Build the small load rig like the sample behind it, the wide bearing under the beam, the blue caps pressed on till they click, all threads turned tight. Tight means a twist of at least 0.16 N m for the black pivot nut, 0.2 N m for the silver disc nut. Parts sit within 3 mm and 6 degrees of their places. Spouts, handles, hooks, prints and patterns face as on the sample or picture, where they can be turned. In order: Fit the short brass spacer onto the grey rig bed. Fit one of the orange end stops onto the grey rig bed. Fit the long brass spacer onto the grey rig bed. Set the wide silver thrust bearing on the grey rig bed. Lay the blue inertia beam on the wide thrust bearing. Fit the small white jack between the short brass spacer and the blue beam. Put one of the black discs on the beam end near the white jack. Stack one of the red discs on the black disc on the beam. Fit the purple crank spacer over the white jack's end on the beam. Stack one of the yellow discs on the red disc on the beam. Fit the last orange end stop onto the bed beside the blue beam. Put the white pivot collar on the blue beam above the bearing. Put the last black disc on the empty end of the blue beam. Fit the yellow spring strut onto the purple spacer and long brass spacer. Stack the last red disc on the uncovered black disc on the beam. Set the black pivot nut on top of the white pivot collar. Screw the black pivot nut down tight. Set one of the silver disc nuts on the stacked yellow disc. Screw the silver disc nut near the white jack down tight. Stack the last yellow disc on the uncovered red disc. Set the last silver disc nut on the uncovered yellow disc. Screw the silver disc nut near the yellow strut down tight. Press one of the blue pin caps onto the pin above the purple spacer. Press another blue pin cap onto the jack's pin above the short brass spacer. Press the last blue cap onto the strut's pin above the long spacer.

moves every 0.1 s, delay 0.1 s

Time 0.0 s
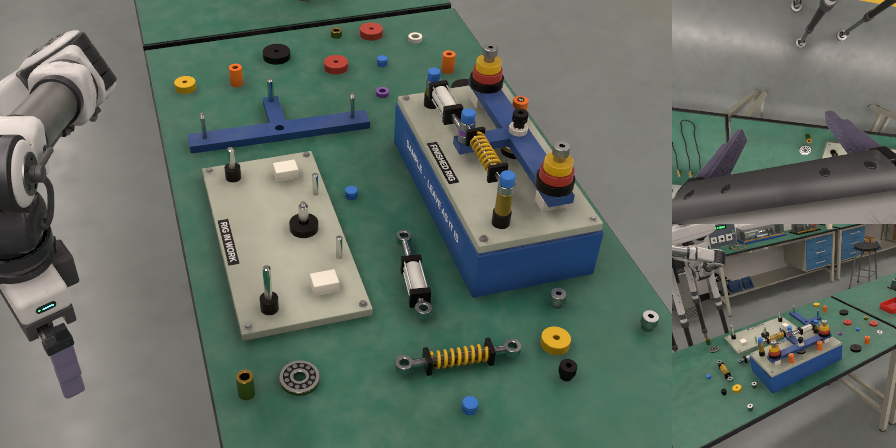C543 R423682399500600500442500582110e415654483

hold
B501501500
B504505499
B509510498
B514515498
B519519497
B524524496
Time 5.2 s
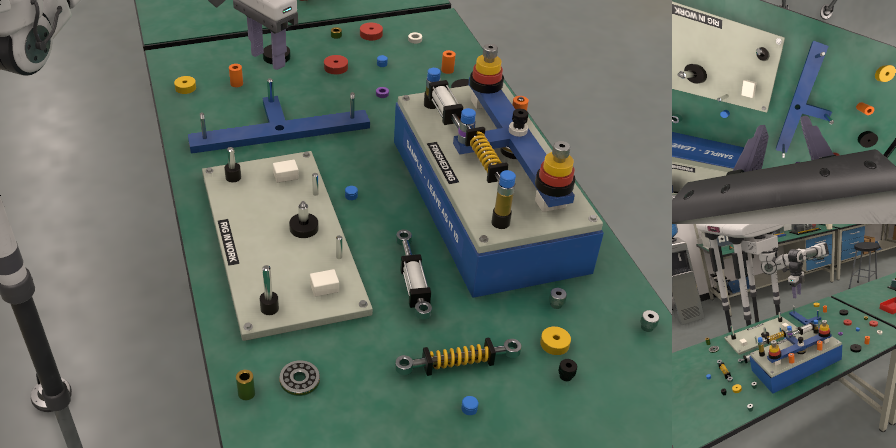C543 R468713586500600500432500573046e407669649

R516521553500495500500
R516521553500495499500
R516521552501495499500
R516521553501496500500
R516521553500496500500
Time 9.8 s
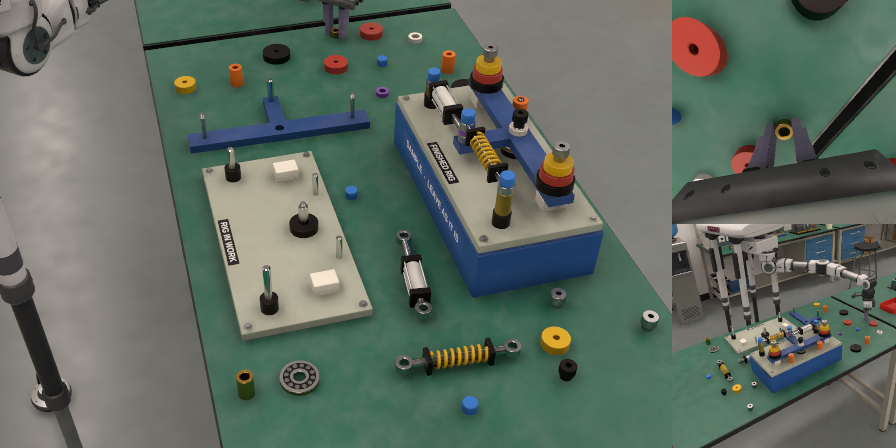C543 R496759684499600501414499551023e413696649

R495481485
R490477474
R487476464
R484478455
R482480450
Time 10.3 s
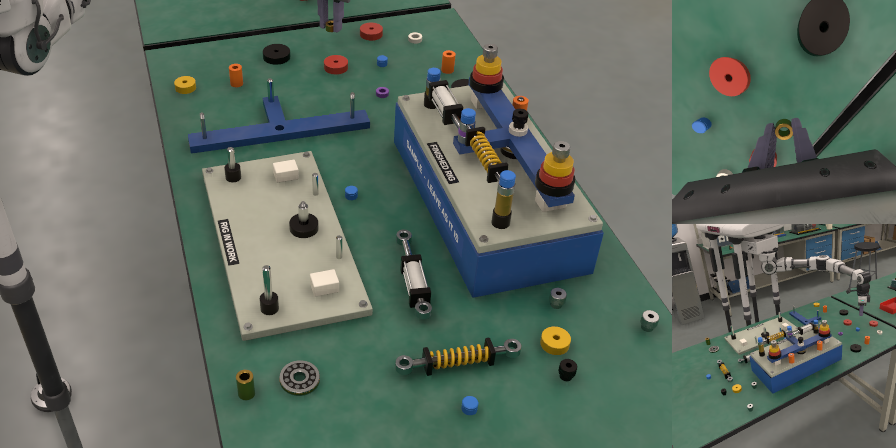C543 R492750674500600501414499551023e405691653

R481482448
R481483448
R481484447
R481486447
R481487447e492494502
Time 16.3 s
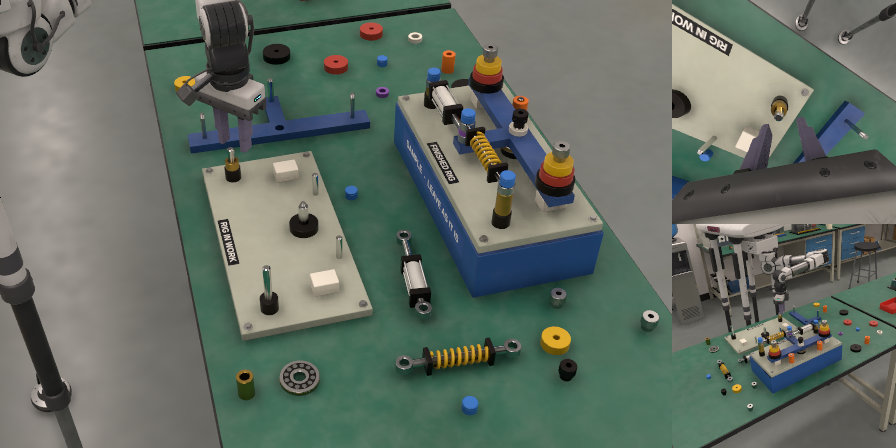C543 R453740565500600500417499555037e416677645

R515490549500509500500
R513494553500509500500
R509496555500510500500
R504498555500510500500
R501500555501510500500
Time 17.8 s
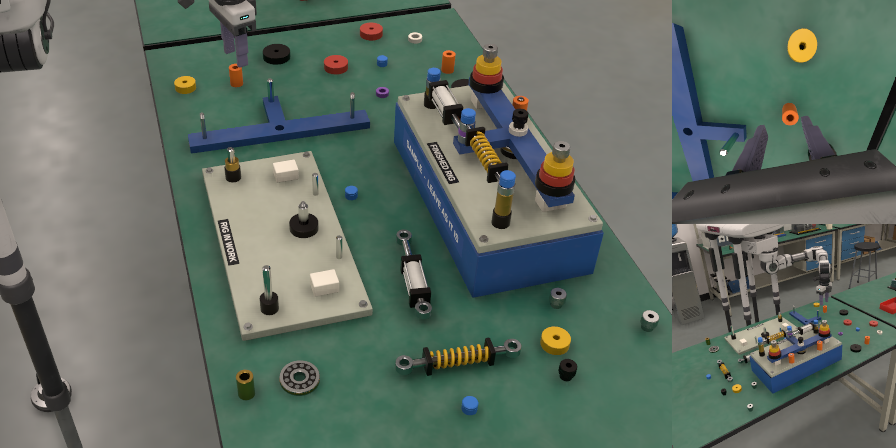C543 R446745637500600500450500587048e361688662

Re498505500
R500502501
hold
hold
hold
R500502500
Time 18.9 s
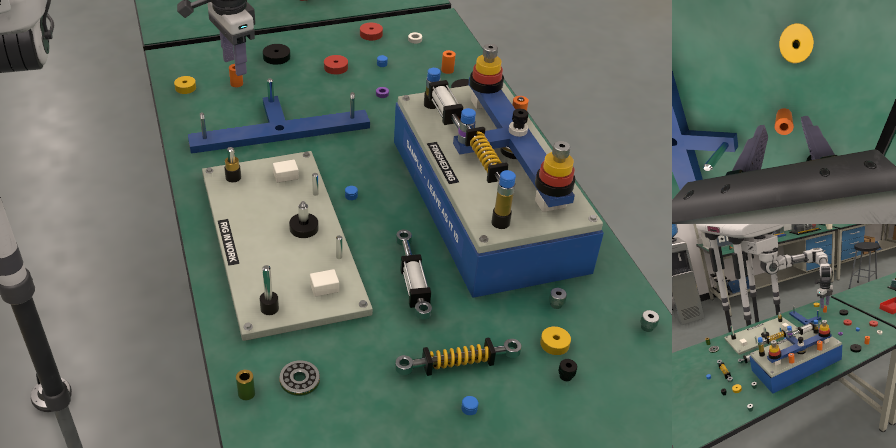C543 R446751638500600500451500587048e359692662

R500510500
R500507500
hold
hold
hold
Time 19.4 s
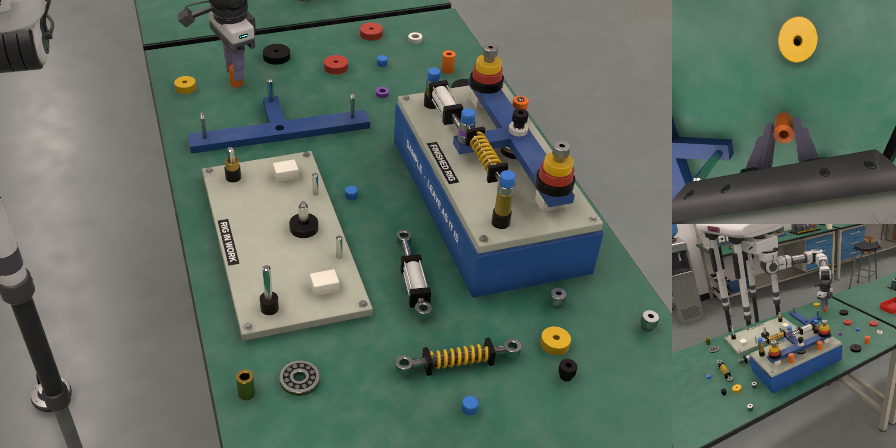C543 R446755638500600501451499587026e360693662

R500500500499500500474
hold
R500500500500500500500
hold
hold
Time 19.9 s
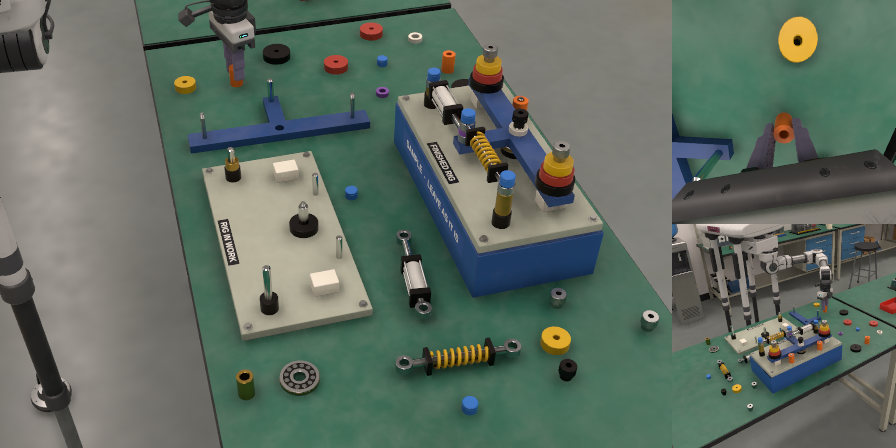C543 R446755638500600501451499587025e359694662

hold
R500497499
R501492498
R504485492500501500500
R507479484
R511475471500502500500
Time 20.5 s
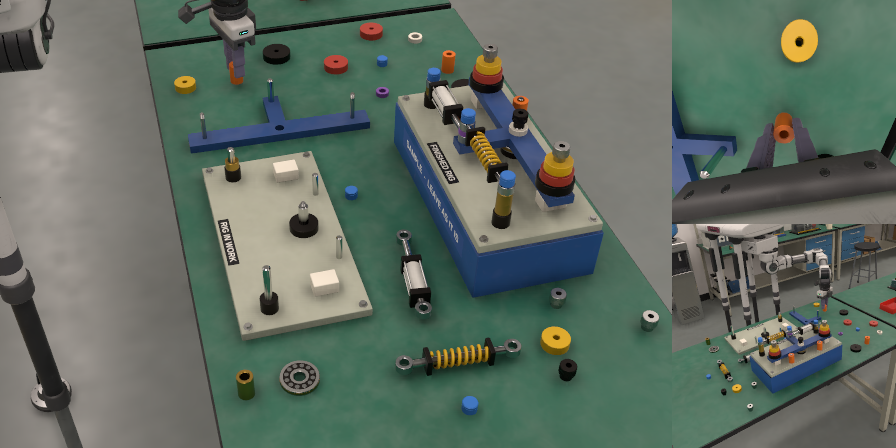C543 R446752637500600501451499587025e360692662

R515474461500503500500
R518475454500503500500e538489498
R520477450500503500500
R521480448500503500500
R521482447499503500500
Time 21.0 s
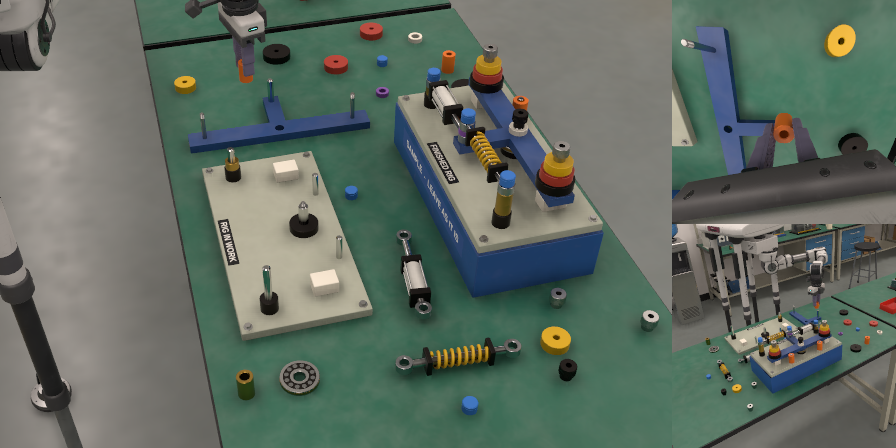C543 R454739617500600501455499589025e376685661

R521484447499503500500
R521485446499503500500
R521487445500503500500
R521488445500503500500
R521489446500504500500
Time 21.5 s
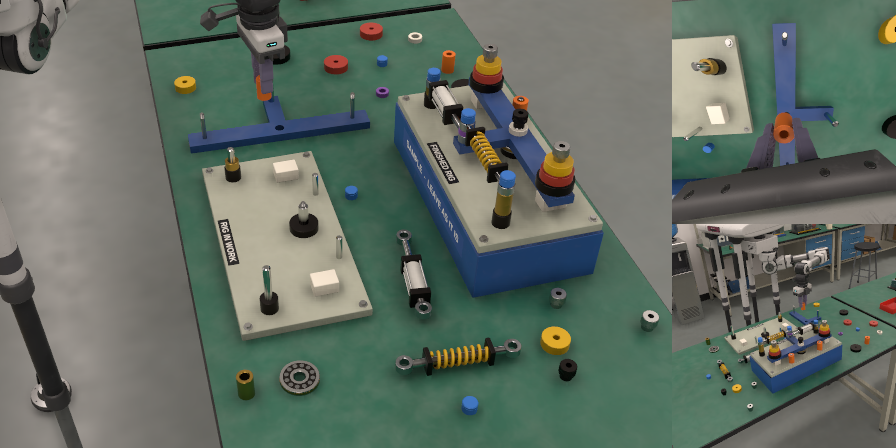C543 R465731590500600501460499592025e402679653

R522491446
R522494445500503499500
R522497444499503499500
R521500444499504500500
R522501445500503500500
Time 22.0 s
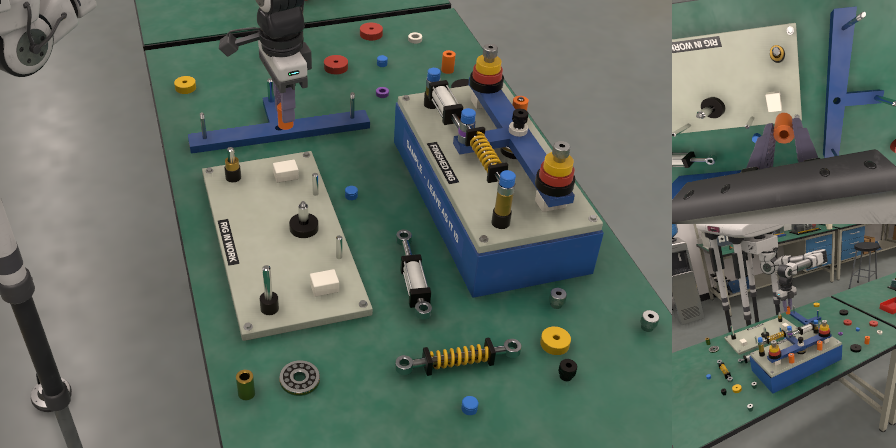C543 R476727562500600501465499594025e426674636

R522502445500503499500
R522503445500503499500
R522505445499503499500
R522508445500503500500
R521511447500503500500
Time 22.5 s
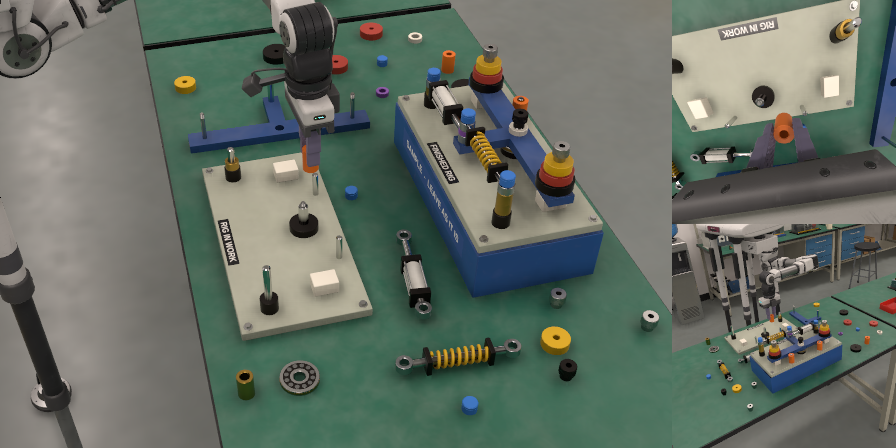C543 R487729534500600501470499595025e444674612

R520514449500503499500
R517516458499503499500
R513516468
R508513482
R504510492
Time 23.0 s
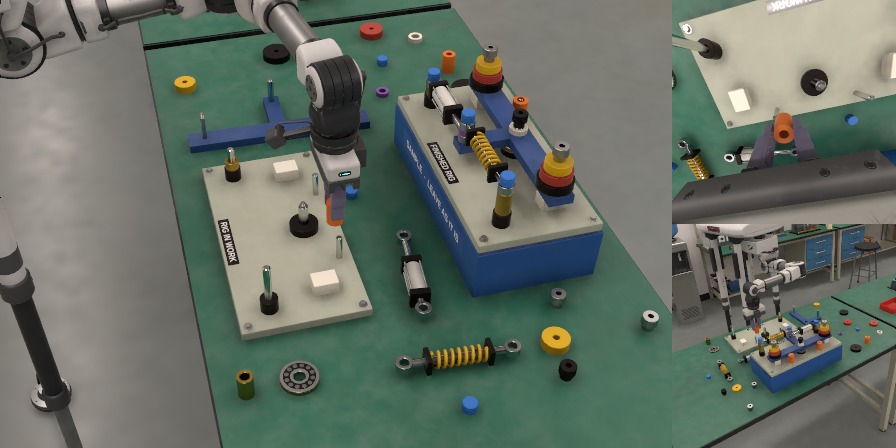C543 R496735511500600501475499597025e453679589

R502506498
R501502499500501500500
hold
hold
hold
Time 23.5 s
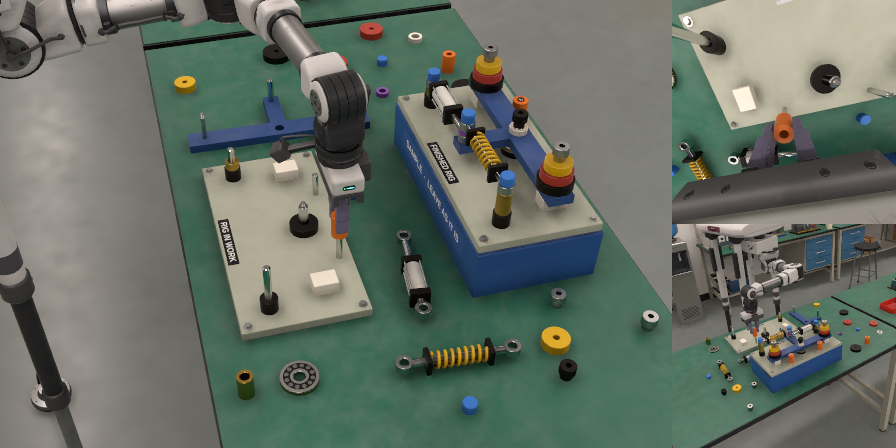C543 R497738509500600501476499597025e453680587

R500501501
R500503501
R500506500
R499509500
R499514500
R500519500
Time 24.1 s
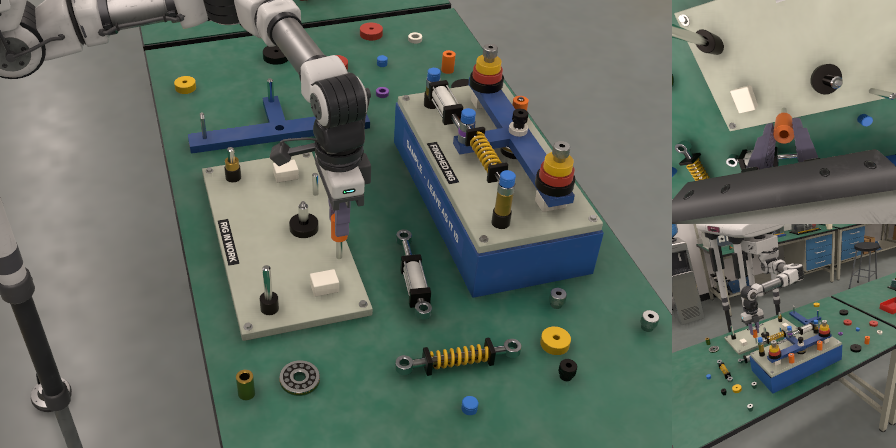C543 R497740509500600501476499597025e453681587

R500522500
R500522500
R500516500
R500509500
R500503500
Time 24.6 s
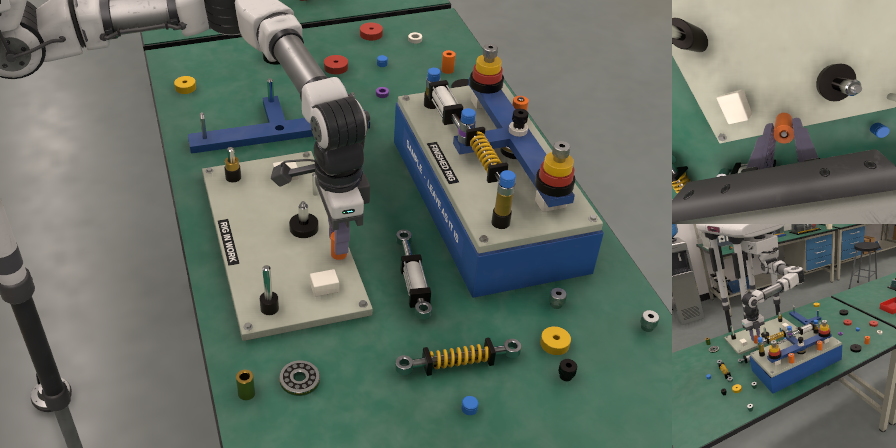C543 R497750509500600501476499597025e454686587

hold
hold
R500500500500500500513
hold
hold
hold
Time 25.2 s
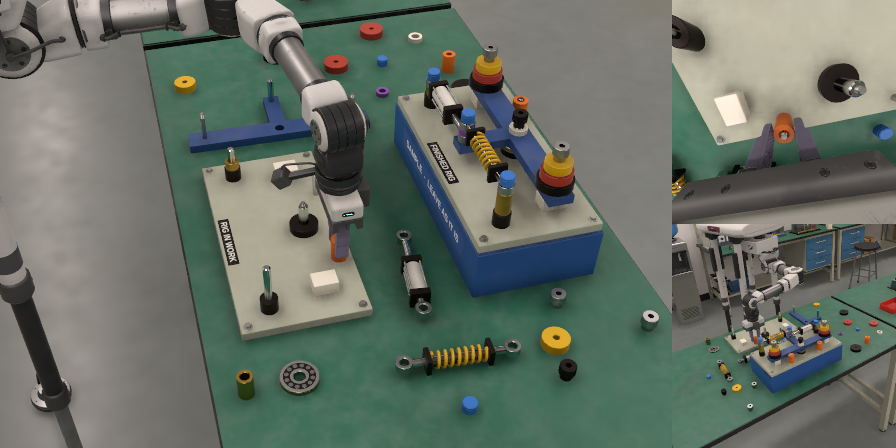C543 R497751509500600501476499597035e454686587

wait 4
R500497500
R500492500
R499485499
R496480497
R490478491
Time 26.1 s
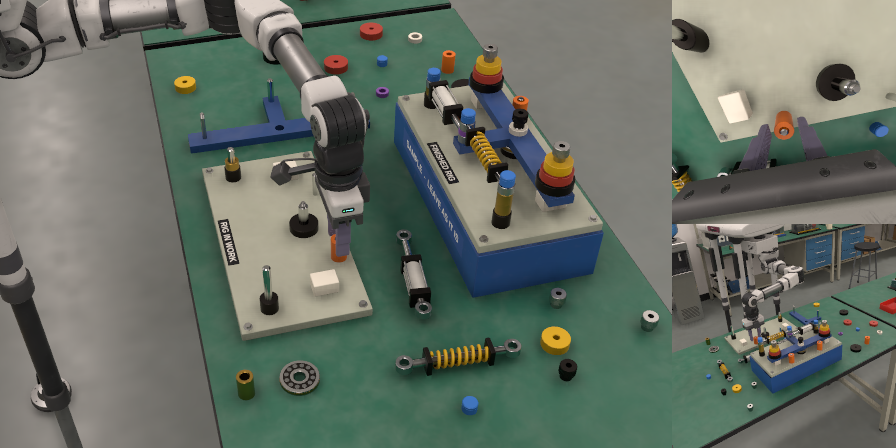C543 R497748509500600501476499597038e454685587

R483479485
R475485478
R471492474
R472498475
R477502481
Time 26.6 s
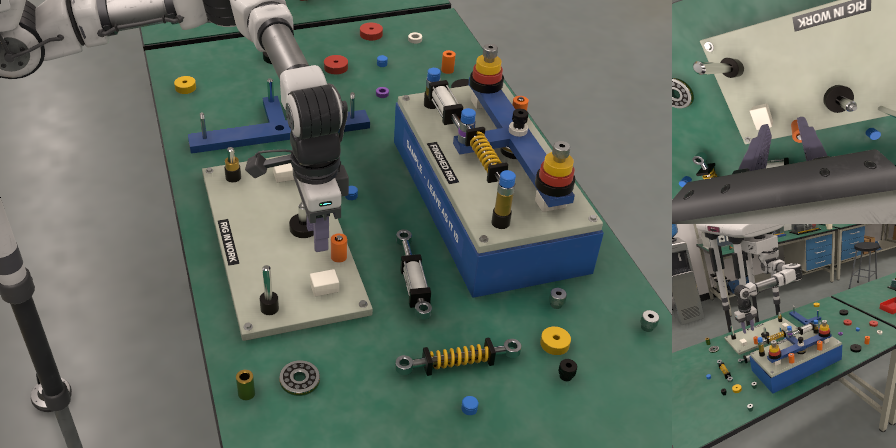C543 R488739501500600501476499597038e454680583

R486504488500499500500
R493505493
hold
R499502499
hold
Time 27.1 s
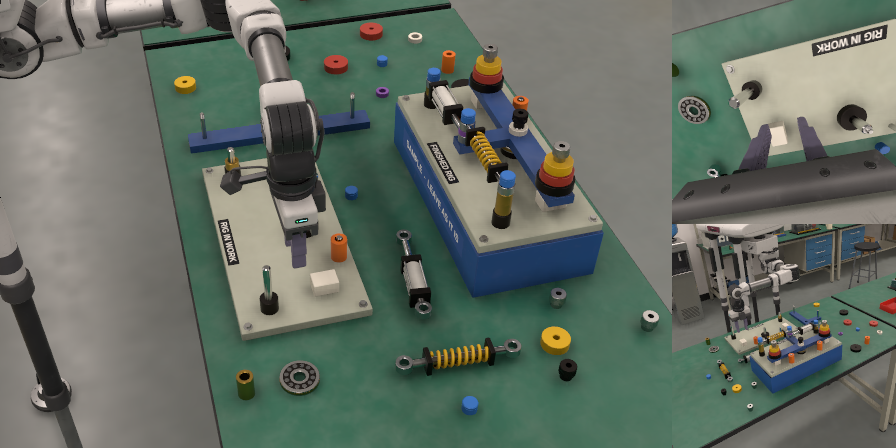C543 R481741495501600501475499597038e454680580

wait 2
B500498500
B499492500
R500500500 B497483499
B494473499
B493466499
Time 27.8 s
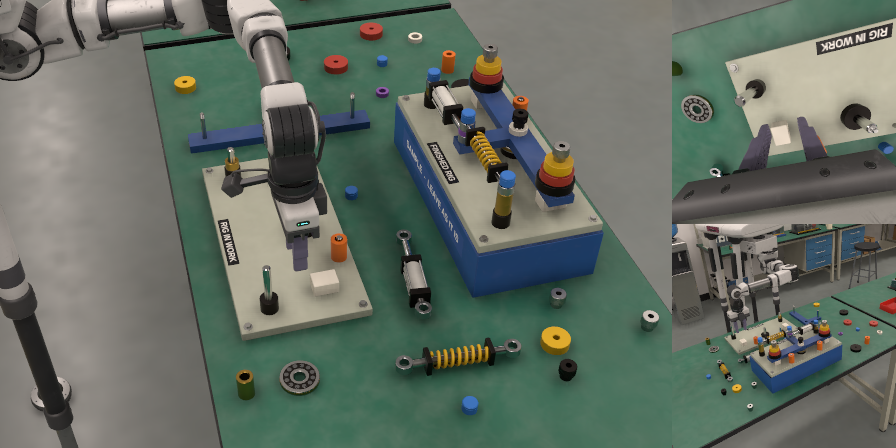C543 R482741492501600501475499597038e455680577

B492462499
B492462499
B492464499
B494469500
B495476500
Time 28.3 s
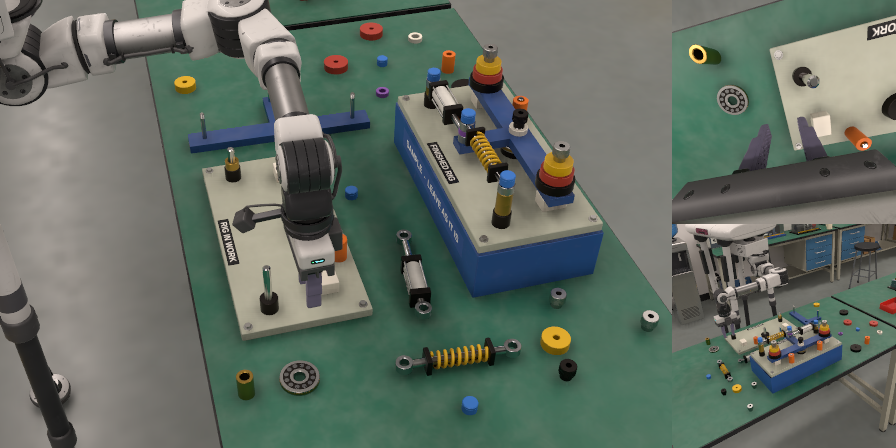C543 R487741473500600501475499597038e461680559

B497485500
hold
hold
hold
hold
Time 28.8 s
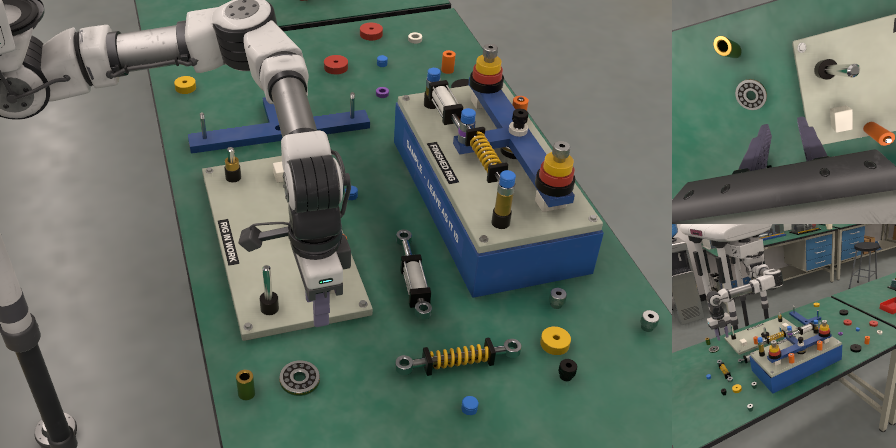C543 R489741466500600501475499597038e463680552

hold
hold
hold
R499497499
R497494497
R490493492
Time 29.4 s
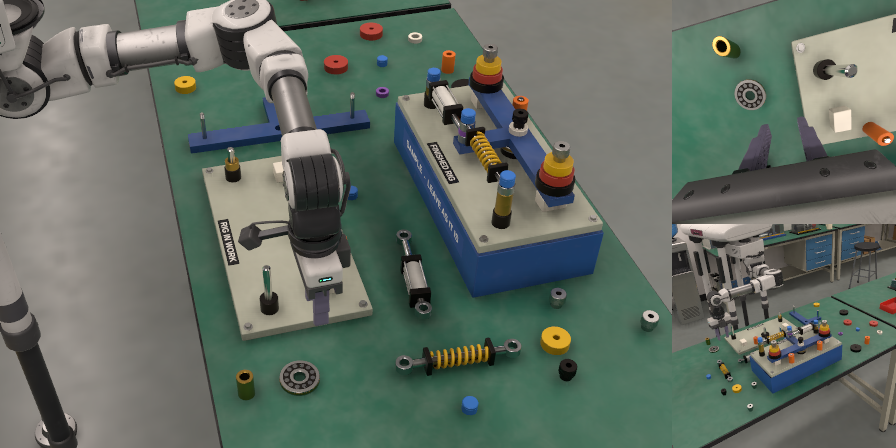C543 R489741467500600501475499597038e463680552

R483495485500500500508
R473499477
R467504471
R462509467
R463512467
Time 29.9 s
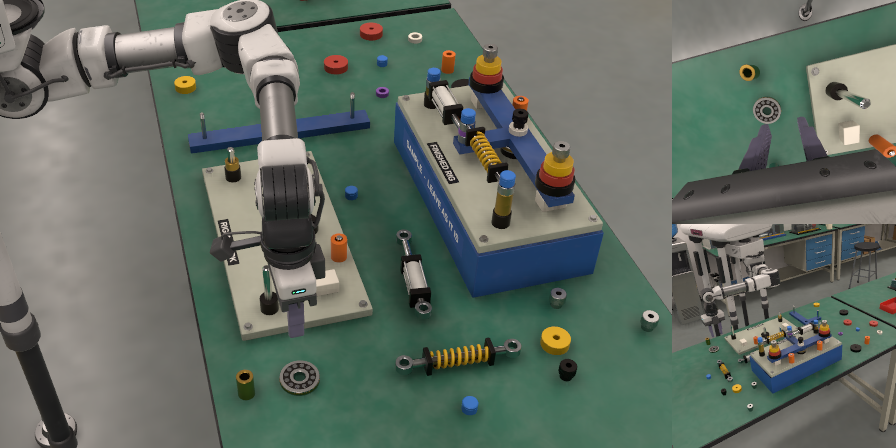C543 R479739458501600501475499597043e463679546

R469514473
R476514480
R486512488
R493509494
hold
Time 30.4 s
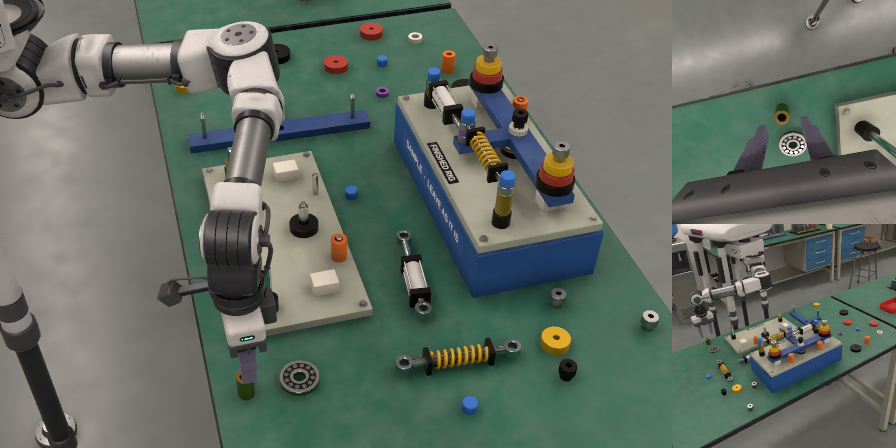C543 R465746446501600501475499597046e463681535

hold
R500500500
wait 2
R500503500
R500506500
R500510500
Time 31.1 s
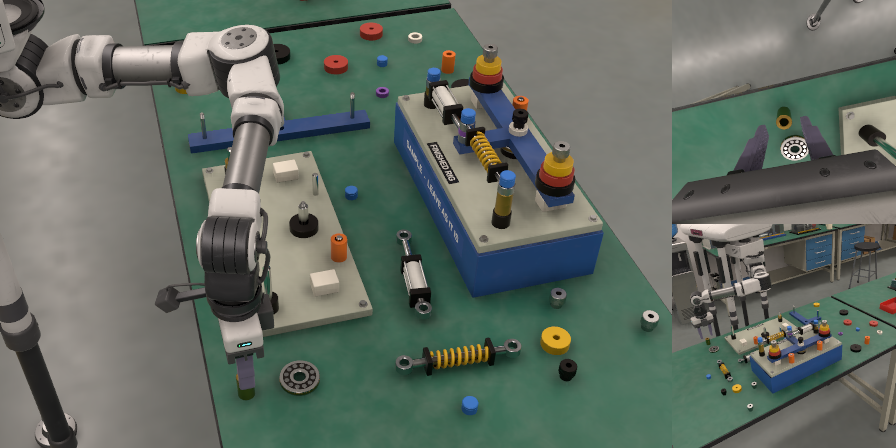C543 R464748445501600501475499597046e463682534

R500513500500500500490
R500515500
R500514500500500500478
R500510500
R500507500
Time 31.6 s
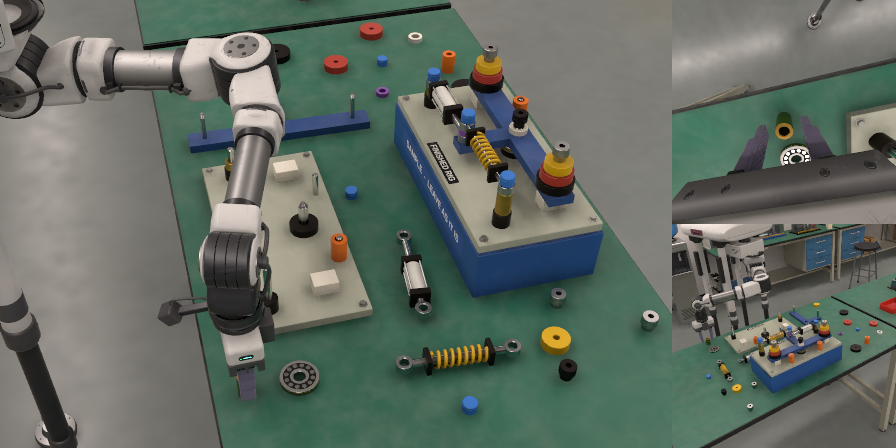C543 R464754445501600501475499597041e463685534

hold
hold
hold
R500500500500500500490
R500500500500500500490
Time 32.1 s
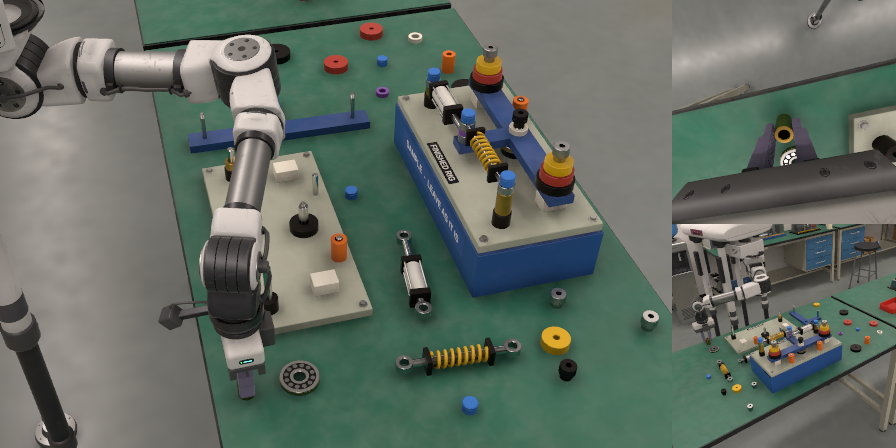C543 R464755445501600501475499597023e463686534

R500500500500500500490
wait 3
R500497500
R500492501
R501483503
R501474507
R503464514
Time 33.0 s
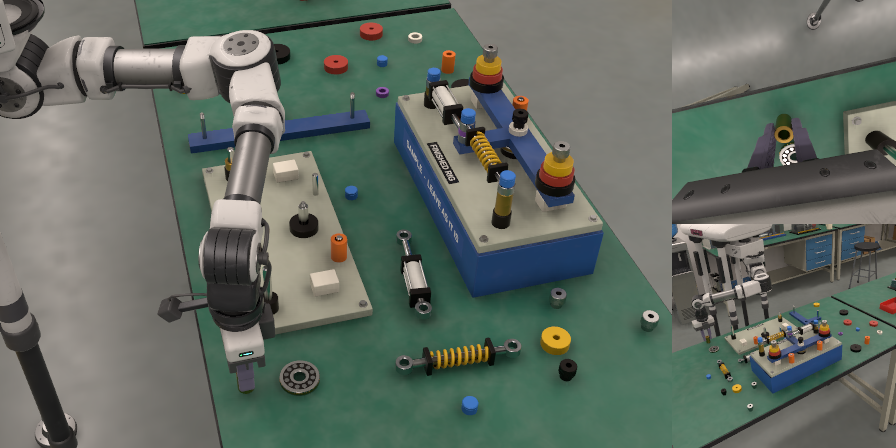C543 R465751446501600501475499597023e463685534

R503458520
R505456527
R505458531
R507462537
R507469541
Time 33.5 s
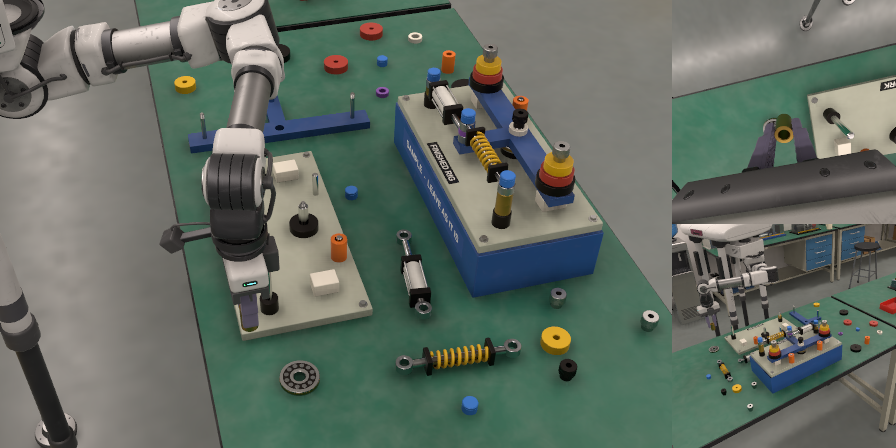C543 R467730458501600501475500597023e462674546

R508480543
R508491543500500500500
R507502537
R505510528
R503511516
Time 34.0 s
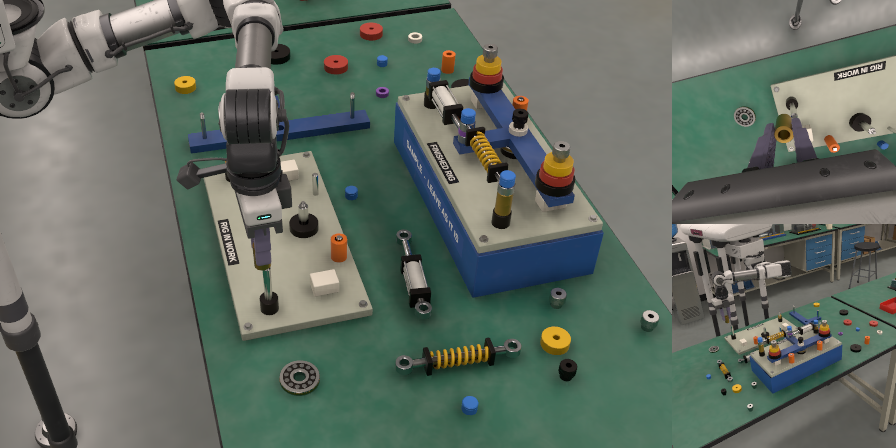C543 R470724478501600500475500597023e459670566

R501509507
R501505502
R500502501
hold
hold
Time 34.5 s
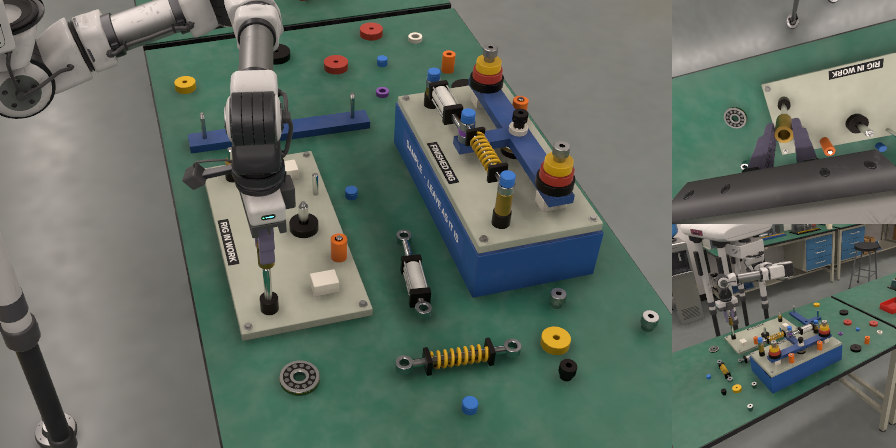C543 R471727482501600501475500597023e458672570

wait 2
R500501499
R500503499
R500506500
R500508500
R500513500
R500518500
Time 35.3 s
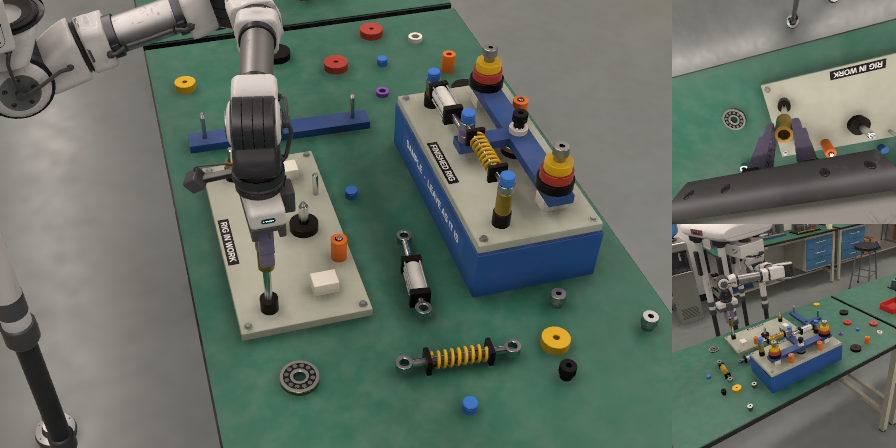C543 R471730481500600501475500597023e458673570

R500523500
R499525500
R499525500
R500521500
R500515500
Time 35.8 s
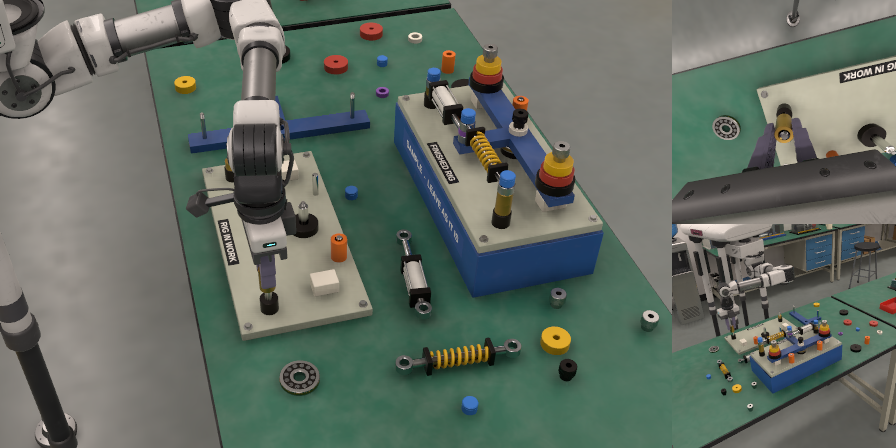C543 R471741481500600501475500597023e459679570

R500509500
hold
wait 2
R500500500500500500513
hold
hold
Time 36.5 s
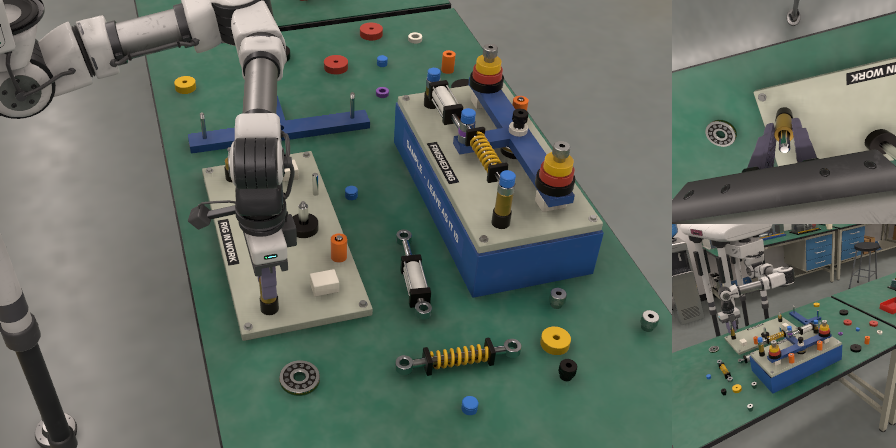C543 R471745481500600500475500597023e460681570

hold
hold
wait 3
R502497500
R505494500
R515492500
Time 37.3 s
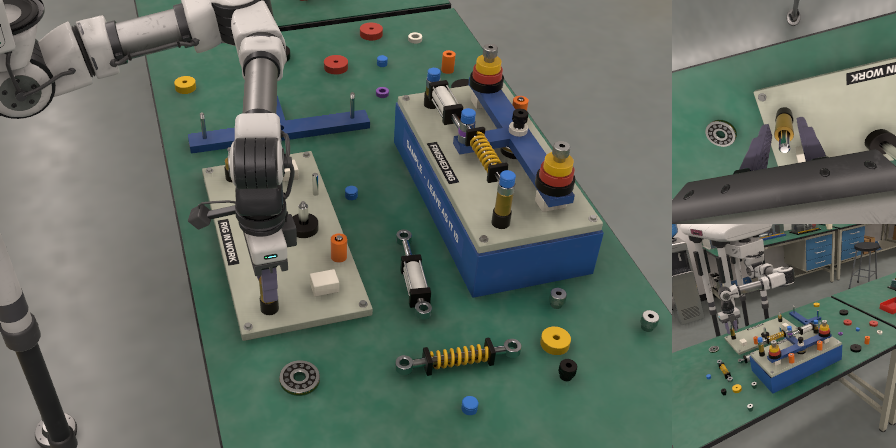C543 R471745481500600500475500597036e460681570

R526493499500500500540
R540497496500500500540
R548502492500500500540
R547508484500500500540
R538511476500500500536
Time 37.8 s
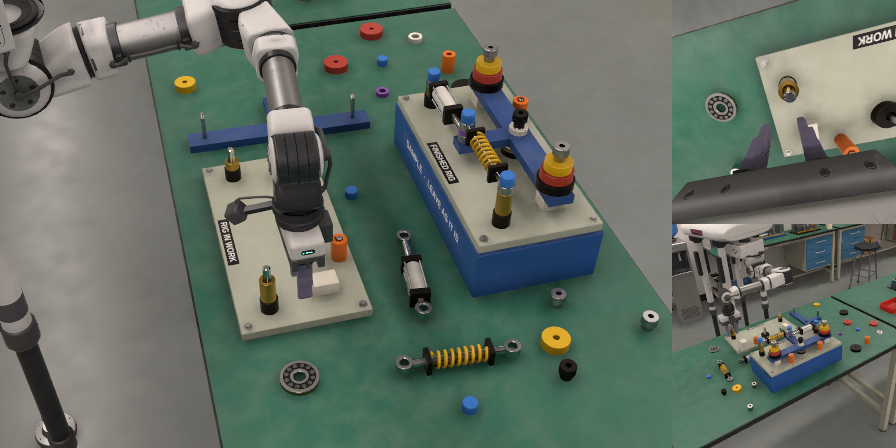C543 R486743480500600501475500597043e461681566

R520512466
R502512459500500499500
R484511455
R473511456
R471512464
